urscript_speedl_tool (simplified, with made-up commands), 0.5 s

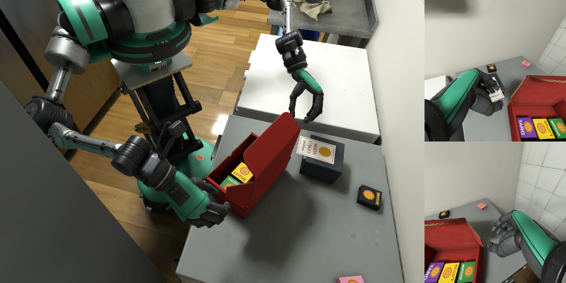R 18 535 244, 57 76 30, 48 -2 -87, 27, tips 15 26 125, 21 68 125, 4 67 125, -13 68 122, -28 70 109. L 265 541 513, -27 77 -58, -90 1 44, 26, tips 15 -26 124, 21 -68 126, 4 -67 125, -12 -68 122, -28 -70 109. Base. Camera 720, 0 79 61, 100 0 0

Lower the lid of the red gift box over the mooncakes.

right: speedl(in_tool([0.017, 0.040, 0.020, 0.36, 0.08, -0.41]), a=5)
right: rq_move(184)
right: set_thumb([0.000, 0.000, 0.000])
right: set_index([0.000, 0.000, 0.000])
right: set_middle([0.000, 0.000, 0.000])
right: set_ring([0.000, 0.000, 0.000])
right: set_little([0.000, 0.000, 0.000])
left: speedl(in_tool([0.019, -0.042, 0.017, -0.34, 0.07, 0.42]), a=5)
left: rq_move(185)
left: set_thumb([0.000, 0.000, 0.000])
left: set_index([0.000, 0.000, 0.000])
left: set_middle([0.000, 0.000, 0.000])
left: set_ring([0.000, 0.000, 0.000])
left: set_little([0.000, 0.000, 0.000])
set_base([0.000, 0.000, 0.000])
